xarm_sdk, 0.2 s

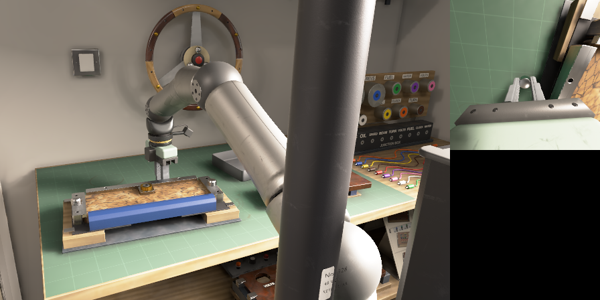R 713 40 875, 0 0 -100, -98 -18 0, 23. Base. Camera -284 346 1333, 84 -43 -32, -45 -89 2
arm.set_servo_cartesian([713.4, 40.2, 874.9, -179.9, -0.1, -79.9])
arm.set_gripper_position(176)
base.move(0.0, 0.0, 0.0)

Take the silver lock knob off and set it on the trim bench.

arm.set_servo_cartesian([713.2, 40.3, 872.2, -179.8, -0.1, -79.7])
arm.set_gripper_position(1)
base.move(0.0, 0.1, 0.0)
